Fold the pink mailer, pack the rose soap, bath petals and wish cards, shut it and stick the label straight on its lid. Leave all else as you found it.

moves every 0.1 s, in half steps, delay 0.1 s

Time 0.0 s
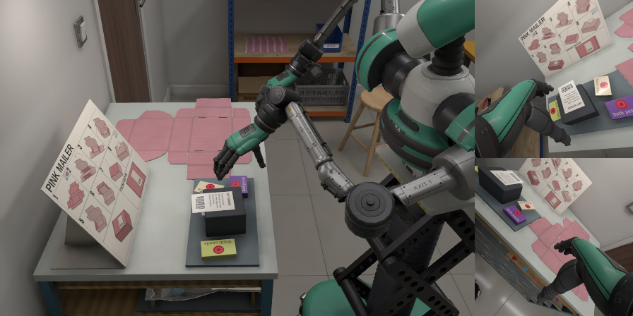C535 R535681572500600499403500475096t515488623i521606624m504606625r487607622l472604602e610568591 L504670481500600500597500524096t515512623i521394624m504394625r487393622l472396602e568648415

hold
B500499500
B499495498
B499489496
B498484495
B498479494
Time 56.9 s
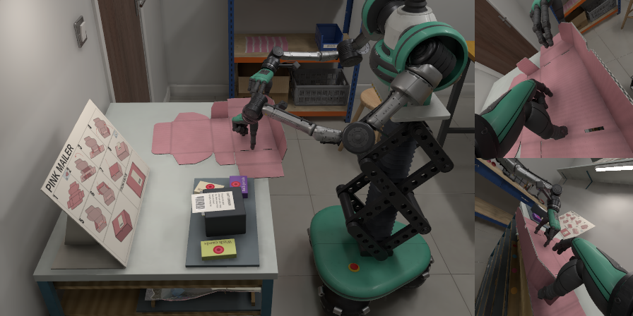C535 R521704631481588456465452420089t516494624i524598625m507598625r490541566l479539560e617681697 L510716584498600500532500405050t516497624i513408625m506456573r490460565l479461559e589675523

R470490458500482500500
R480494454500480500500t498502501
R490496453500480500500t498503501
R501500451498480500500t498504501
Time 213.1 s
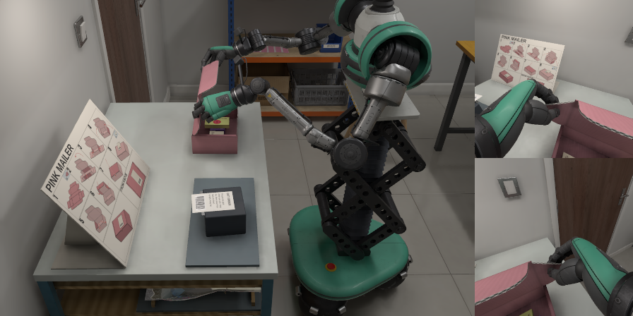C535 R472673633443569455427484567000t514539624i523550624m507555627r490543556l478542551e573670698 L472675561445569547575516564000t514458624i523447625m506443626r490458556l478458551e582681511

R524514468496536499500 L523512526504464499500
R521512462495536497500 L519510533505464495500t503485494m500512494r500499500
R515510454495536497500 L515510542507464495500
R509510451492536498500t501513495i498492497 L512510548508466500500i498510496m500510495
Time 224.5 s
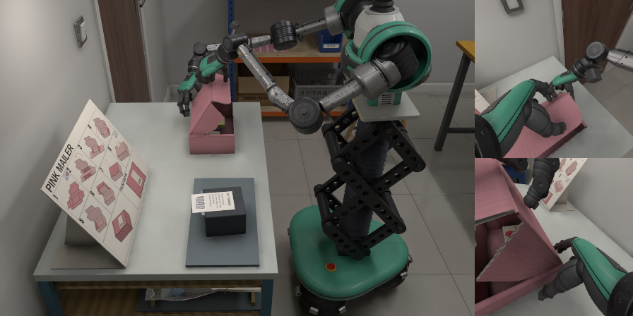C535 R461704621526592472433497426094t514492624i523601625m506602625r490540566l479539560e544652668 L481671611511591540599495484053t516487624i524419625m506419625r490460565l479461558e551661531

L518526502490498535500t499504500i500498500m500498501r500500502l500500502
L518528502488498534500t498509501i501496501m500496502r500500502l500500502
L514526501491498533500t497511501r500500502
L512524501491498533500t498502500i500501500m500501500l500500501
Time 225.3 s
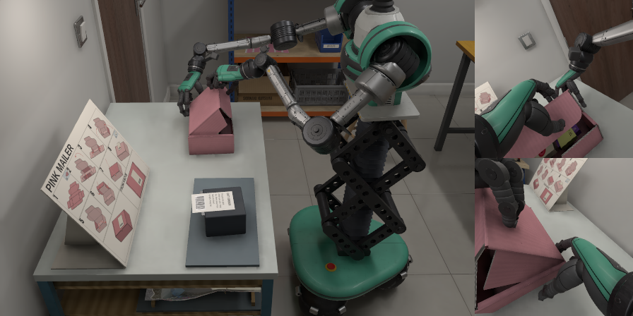C535 R461704622526592472433497426094t514492624i523602625m506602625r490540566l479539560e544652668 L486680612465590527590540484043t516481624i523423625m506423624r490460564l479461558e562672522

L500514500494500525500t499487497i500509499m500506499r500500497l501499497
Ri501499500 Lt499494499m500504500r500500497
Lt498502501i500503500m500501501
Lt498503501m500500501r499499499l500500499
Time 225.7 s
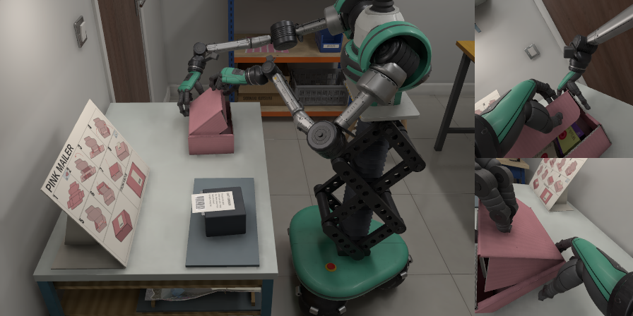C535 R461704622526592472433497426094t514492624i524602625m506602625r490540566l479539560e544652668 L486681612453585525584552482027t518470622i524427625m506429624r490460561l479460555e566675521

Ri500499501
Lt498500500r500499499
Ri500498501 L497504497t498501500i500501500m500499500l500499499
Ri501498500
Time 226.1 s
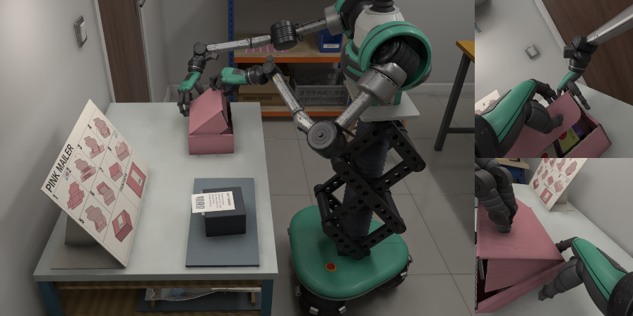C535 R461704621526592472433497426095t514492624i524603625m506602625r490540566l479539560e544652668 L486681612453585525584551482030t517473623i523427625m506429624r490459560l478459554e566675521

R500500500i501497501 L495506497497496497500t498502500r500500501l500500501
L492508498493494494500t498504501i500499500m500500501r500501507l500502506e486492509
Ri501498500 L494512499491492496500t498498500i500501500m500501500r500501506
L500518500491490502500t498494500i500502500m500502500r500500502l501500502
Ri500499500 L504524499489488512500r500500498l501499498
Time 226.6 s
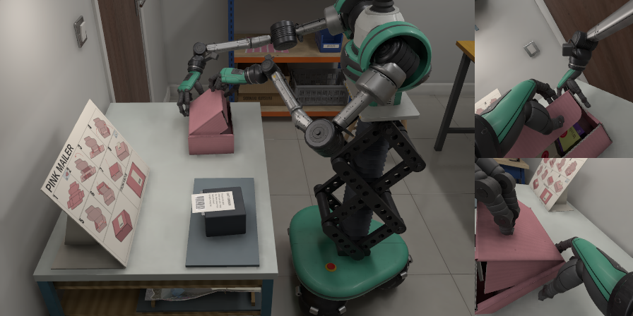C535 R461704621526592472433497426094t514492624i524602626m506602625r490540566l479539560e544652668 L485682612455587520586549483034t517477624i524427625m506428625r490460565l478461559e564674522

Ri501499499 L508528500490486518500
Ri501500499 L510530500490484518500t499495499i499503500r500500498
Ri501500498 L509532498490486516500t499496499l500500499
Ri501501498 L509530498494490509500t500498500i500501500m500501500
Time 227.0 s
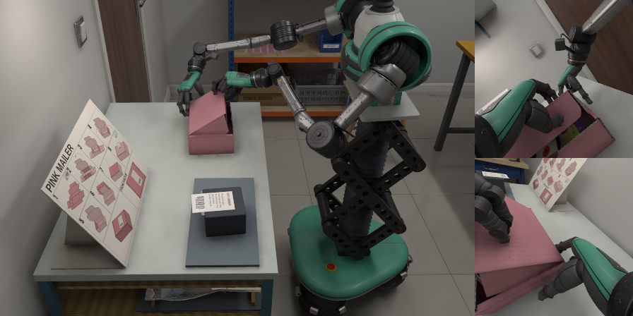C535 R461704621526592472433497426094t514492624i523601626m506602625r490540566l479539560e544652668 L487686612444582511581557487032t517475624i524427625m507428625r490460563l479460557e567678526

Ri501502498 L507530497498494500500t501500500i501500500m500500499r500500501l500500501
Ri501499499 L507524497504494493500t501500500i500499500m500499500l500500501
Ri501497500 L507518497507492489500t500498500m500501500
Ri501497501 L507514497508492483500t500498500m500501500
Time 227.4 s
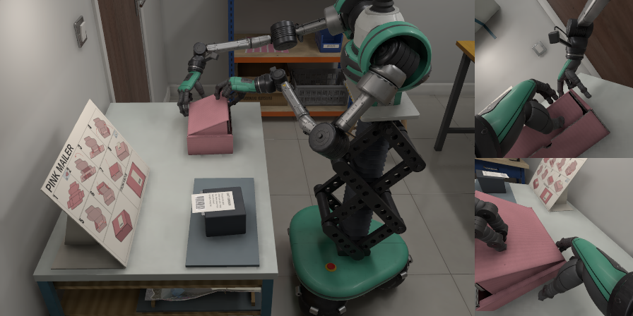C535 R461704622526592472433497426095t514492624i524604623m506602625r490540566l479539560e544652668 L489691612442581507581558491037t517479625i524426625m507426625r490459563l479460557e569680527

L509514498507494479500t500500499i500498500m500499500
L507512497504496472500t500502500i500496500m500498500e491494510
Ri500495502 L504514499502498466500e483490513
Ri500494503 L502514500498500463500i500499500m499500499
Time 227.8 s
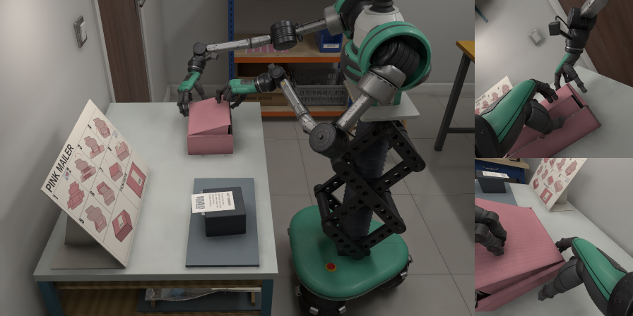C535 R461704622527592472433497426095t514493624i524603624m506602625r490540566l479539560e544652668 L491694611454588509588546497040t517478624i524423625m507423625r490459563l479460557e570681529

L504518501498500463500i500502500m499501499
Ri500498501 L502520500500500473500i500503500
L502526500500500484500m500503500
L502522500500500492500
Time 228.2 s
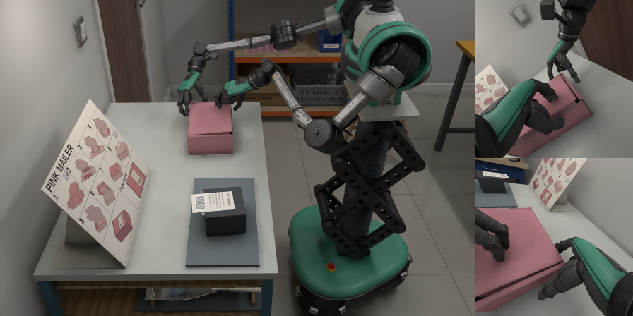C535 R461704621526592472433497426093t514493624i524600626m506602625r490540566l479539560e544652668 L493698611476597508597524497042t517479625i524423625m506422624r490459563l479460557e566679533

hold
Lm500504501
Ri500499500
Ri500500501
R495494505 L503494497m500504500
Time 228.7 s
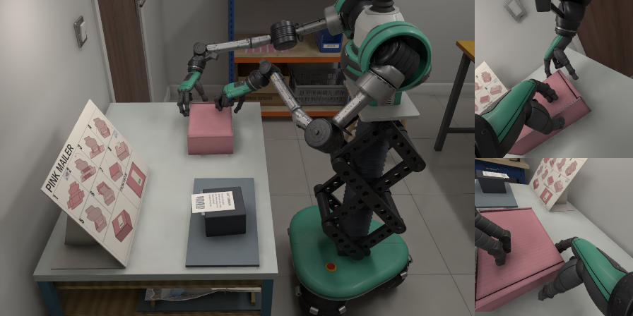C535 R461704622526592472433497426093t514493624i524600626m506602625r490540566l479539560e544652668 L493700611478597508598522497041t517480625i524424625m507422625r490459563l479460557e567680533

R487488511 L502476492m500505500
R487470522i500501500 L501460488
R494450527i500500499m500499500 L501454486500500498500t499502500m500499500r500500501l500500501
R501440533500500502500 L503452476503494488500t499503500r500500502
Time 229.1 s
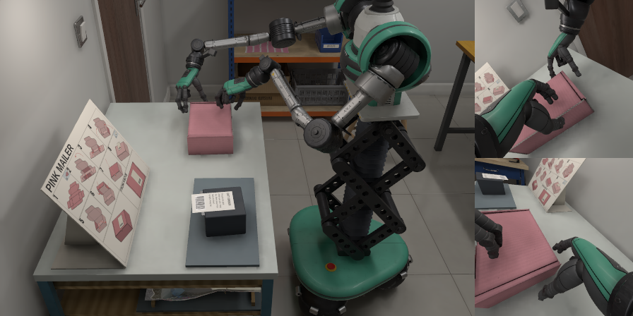C535 R459700625527592472433497426094t514493624i524601626m506602625r490540566l479539560e543649667 L493695610479598508598521496039t517480625i524424625m507427625r490459563l479460557e566679533

R505438532497500503500t501501500 L506450462503488476500m500497500l500500501
R507450524497498505500t501502500i500499500m500499500 L510450445505484470500t499502500i500499500l500500501e481480494
R509466514494494509500t500511502i500494501m500494500r500500499l500500498 L512456429505482468500t499500500i500499500r500500501e485482484
R513480507493492511500t500503500i500495501m500496500r500500501l500499500 L510468412505484470500i500501500e496486470
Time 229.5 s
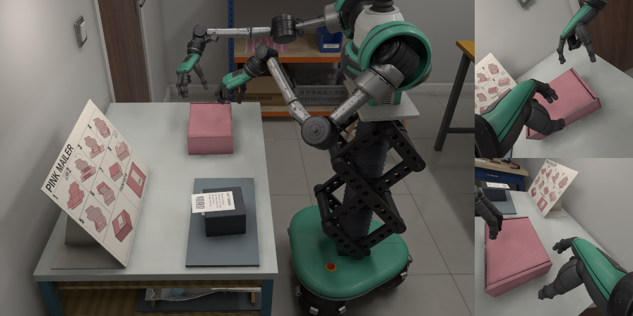C535 R460689630524593471434494425090t515495625i524599625m506600625r490540566l479539560e545648676 L495685601495599509600505505043t516482625i524424625m507424625r490459565l478460559e563676532

R514486503493494513500t500502500i500498500m500499500r500500501l501500500 L508482399504486474500i500501500m500501500l501501501e507494459
R512486503493494513500t500512501i500494501m500494500r500500499l500500499 L508490391503488478500
R512490503493494513500t500500499i500498500m500496500r501500500l500501500 L509496389503490478500
R512490501493494513500t500500499i500497500m500495500r501500500l500500501 L506496391502490480500
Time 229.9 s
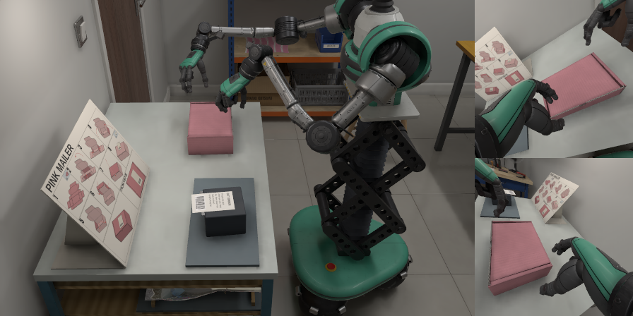C535 R463686631517593468439484422074t515504626i524593626m506594625r490540565l479539559e548652682 L498681580511599513598487515042t515482625i524425625m507424625r490460566l479461560e564675524

R512490501495494513500t500497499i500499499m500495500r500500501 L506498391502490480500t500499499i500501500m500501500
R512492501493494513500t500502499i500498499m500495500 L506496391502490482500e520482441
R512492501493494513500t500503500i500497500m500495500 L506498391502490482500t500499500e520462422
R512494501493494513500t500504500i500495500m500495500 L506496391502490482500e520444410
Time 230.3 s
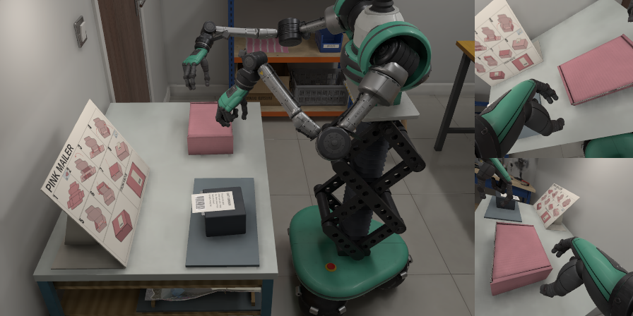C535 R465684631509593464444475421071t515503624i524590625m506588625r490540566l479539560e552655686 L499681558523596516594474521040t515481624i524425625m506425625r490460566l479461560e569673513

R512492501495494513500t500505500i500494500m500495500 L506496391502490480500i500501500m500501500e522432411
R513494499493494513500m500495500 L508496391502490480500e527430418
R513494499493494513500t500505500i500495500m500496500 L508496391502490482500t500499500e529442437
R512494501493494513500t500504500i500495500m500496500 L506498391502490482500e526462457
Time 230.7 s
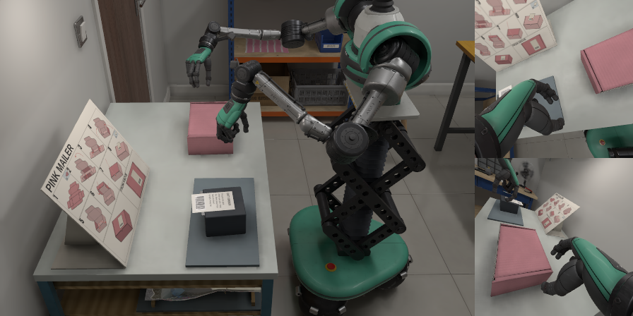C535 R467683631502592460451467420060t515508624i524584625m506582625r490540566l479539560e556658689 L501680535535592520588461527039t515481625i524426625m506426625r490460566l479461560e573660495

R512492501493492513500t500504500i500495500m500496500 L506498391504490482500
R512496501493492511500t500504500i500495500m500495500e513506513 L508498393504492480500e516470473
R512492501493494513500t500506500i500495500m500495500 L508496391502490482500i500501500m500501500e512460472
R512492501495494513500t500504500i500495500m500496500 L508498391502490482500t500496499i500502500e507462479
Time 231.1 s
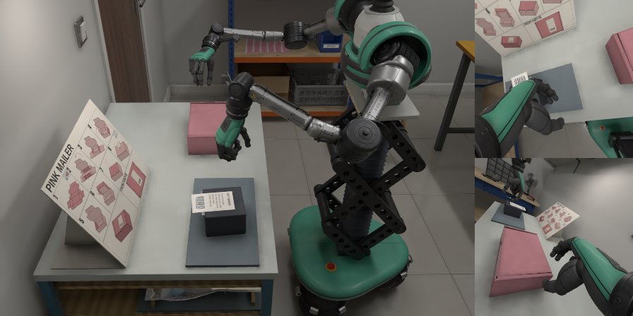C535 R469681630496590456458459419049t515513624i524578625m506576625r490540566l479539560e559660691 L503680513545586525580449531038t516480625i524426625m506426625r490460566l479461560e578653487

R512494501495494513500t500505500i500495500m500496500 L508498391502490482500t499499500i500501500
R512492501493494513500t500504500i500495500m500496500 L508498393502490482500
R512496501493494511500t500506500i500495500m500495500 L507500395502492482500
R510494500493494513500i500495500m500496500 L506500428501494488500
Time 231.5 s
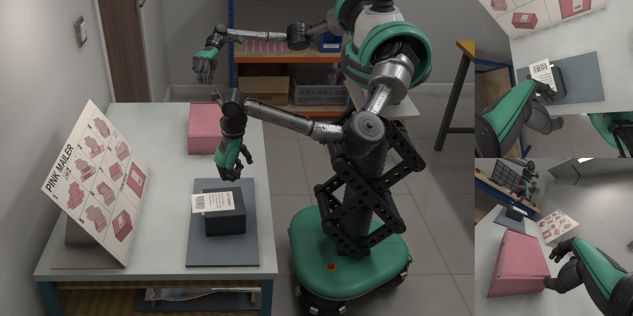C535 R472680630489587452466452420037t515519624i524571625m506571625r490540566l479539560e562662694 L504679491554578530570438536036t515479624i524428625m506427625r490460566l479461560e578646484

R510494500493494513500t500505500i500495500m500495500 L503500470
R512494501493492513500t500505500i500496500m500496500
R512494501493492511500t500505500i500497500
R508496500496496507500t500505500
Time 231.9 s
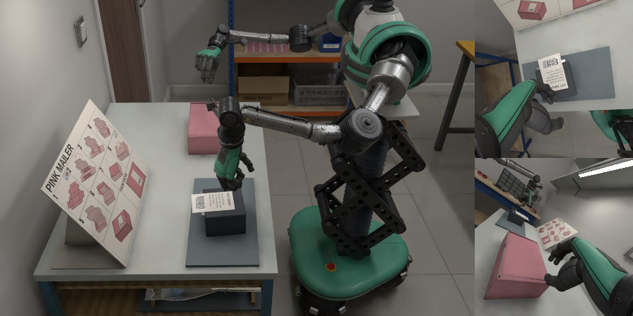C535 R474679630484584447475445420025t515525625i524565625m506565625r490540566l479539560e564665694 L505679484556576532567435537036t515479624i524428625m506427625r490460566l479461560e576645485

R504498499t500508498i500496499m500495498r500500498l500500498
Rt500501500i501500500m500499500r500500499l500500499
Rt500499500i500501500m500501500r500500501
Rt500498501r500500501l500500501
L500498500e501488494
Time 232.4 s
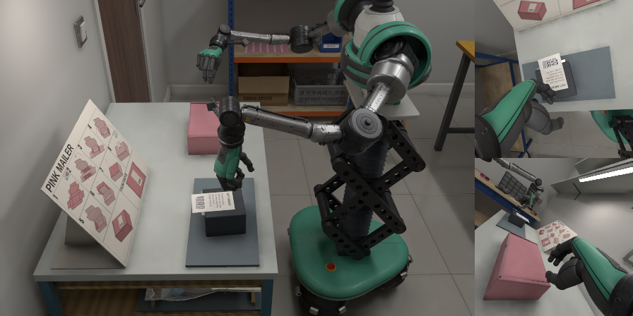C535 R475678630483583446477444421020t515529624i524564625m506564625r490540566l479539559e565665695 L505679484556576531567436537036t515479624i524428625m506427625r490460566l479461560e576645484

Le505476489
Le507468485
Le507468487
Le505470489
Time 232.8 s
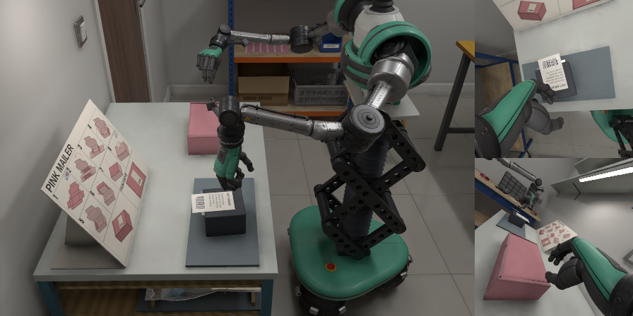C535 R475678630483583446477444421020t515529625i524564625m506564625r490540566l478539560e565666695 L505679484557576531567435537036t515479624i524428625m506427625r490460566l479461560e577641483

Le504470491
Le504468491
hold
hold
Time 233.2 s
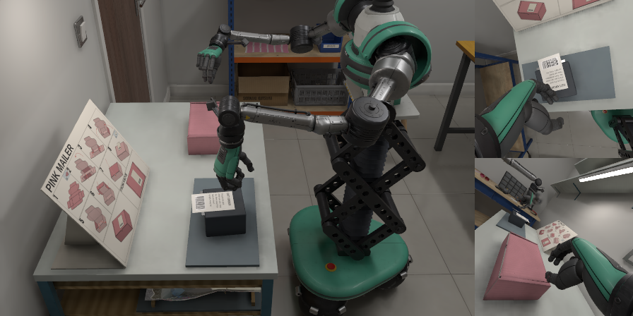C535 R475678630483583446477444421020t515529625i524564625m506564625r490540566l478539560e565665695 L505679484557576531567435537036t515479624i524428625m506427625r490460566l479461560e578634481

hold
hold
B500501499
B499507493
B498516484
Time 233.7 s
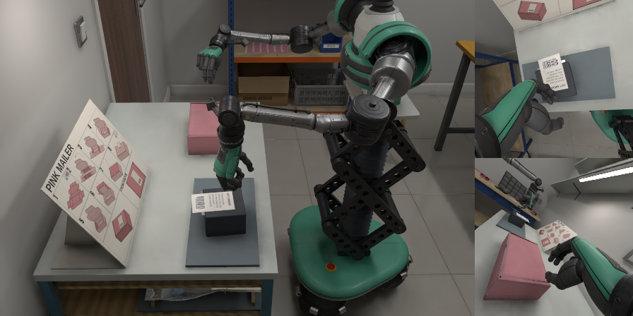C535 R475678630483583446476444421020t515529625i524564625m506564625r490540566l478539560e566665695 L505679484557576531567435537036t515479624i524428625m506427625r490460566l479461560e578634480

B498526475
B497535468
B496542460
B496547454
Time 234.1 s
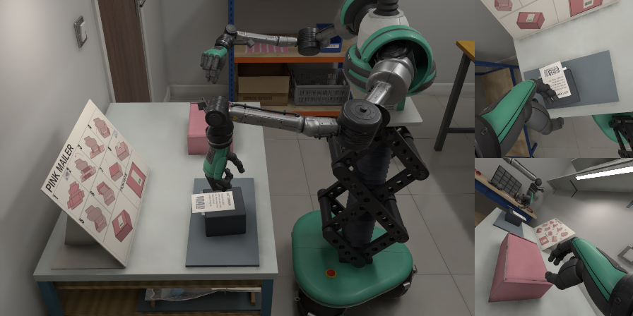C535 R478678630479583448470444423020t515529625i524564625m506565625r490540566l478539560e573665688 L497679482559576527570436532036t515479624i524428625m506427625r490460566l479461560e572634473

B497551451
B496553449
R498500500 B496553449
B496551451
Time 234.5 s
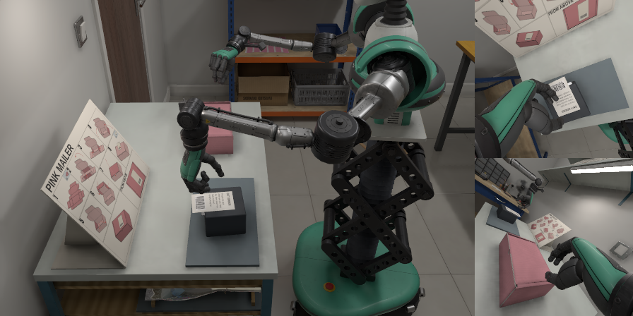C535 R486678628471583452458444429020t515529625i524564625m506565625r490540566l478539560e590665669 L481679479562576517574435520036t515479624i524428625m506427625r490460566l479461560e552634458

B497547456
B497541461
B497533468
B497524476
